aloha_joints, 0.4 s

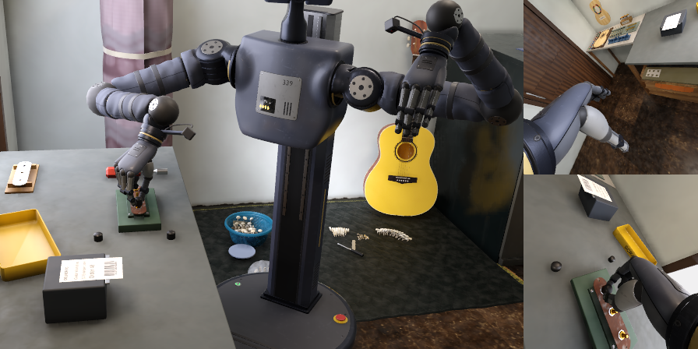R joints 63 48 -68 124 39 -94 76, 505 -177 62, 0 0 -100, 98 -17 0, 4, tips 13 33 124, 16 60 125, 7 44 70, -10 40 62, -21 39 56. L joints 20 92 29 117 97 -99 29, 375 410 346, 0 0 -100, -100 0 0, 96, tips 15 12 123, 21 -106 124, 4 -106 125, -13 -107 122, -28 -104 102. Torso joints 587. Camera 1607 669 740, -83 -39 -40, -45 89 6
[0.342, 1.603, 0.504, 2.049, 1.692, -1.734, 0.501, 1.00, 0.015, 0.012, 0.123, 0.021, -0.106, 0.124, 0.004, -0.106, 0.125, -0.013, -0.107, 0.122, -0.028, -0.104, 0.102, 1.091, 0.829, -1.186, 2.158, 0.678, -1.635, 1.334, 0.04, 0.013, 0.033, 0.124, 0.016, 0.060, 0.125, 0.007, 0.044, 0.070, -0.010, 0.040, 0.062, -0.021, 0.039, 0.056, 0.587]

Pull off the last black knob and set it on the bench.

[0.339, 1.606, 0.501, 2.048, 1.692, -1.729, 0.501, 1.00, 0.015, 0.012, 0.123, 0.021, -0.106, 0.124, 0.004, -0.106, 0.125, -0.013, -0.107, 0.122, -0.028, -0.104, 0.102, 1.119, 0.826, -1.161, 2.163, 0.713, -1.662, 1.321, 0.00, 0.022, 0.074, 0.101, 0.025, 0.020, 0.100, 0.007, 0.044, 0.065, -0.010, 0.041, 0.057, -0.021, 0.040, 0.052, 0.587]
